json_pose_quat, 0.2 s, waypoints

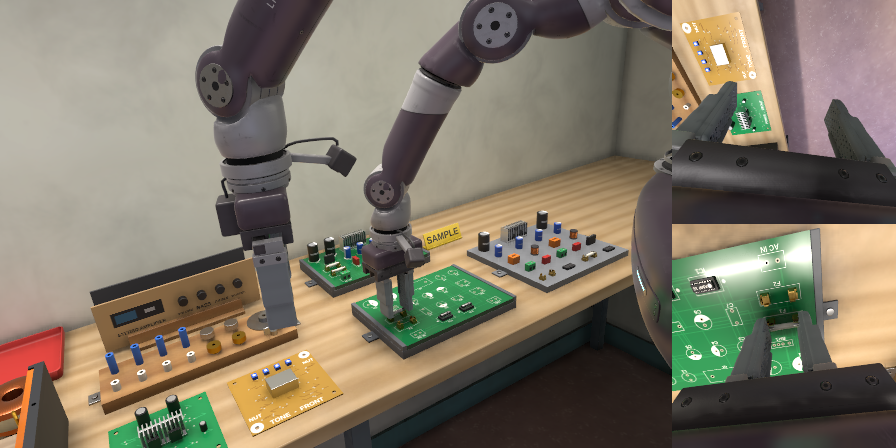R 486 -126 36, 0 0 -100, 56 83 0, 31. L 493 179 235, 0 0 -100, -59 81 0, 94. Base. Camera 205 538 482, 47 -81 -36, -88 -46 -11
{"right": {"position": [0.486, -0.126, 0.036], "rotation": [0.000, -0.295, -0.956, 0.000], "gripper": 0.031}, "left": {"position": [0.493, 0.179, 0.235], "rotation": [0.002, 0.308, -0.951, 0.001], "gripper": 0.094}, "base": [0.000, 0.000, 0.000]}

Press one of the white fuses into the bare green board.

{"right": {"position": [0.485, -0.125, 0.036], "rotation": [0.001, -0.295, -0.955, 0.000], "gripper": 0.000}, "left": {"position": [0.494, 0.179, 0.235]}}
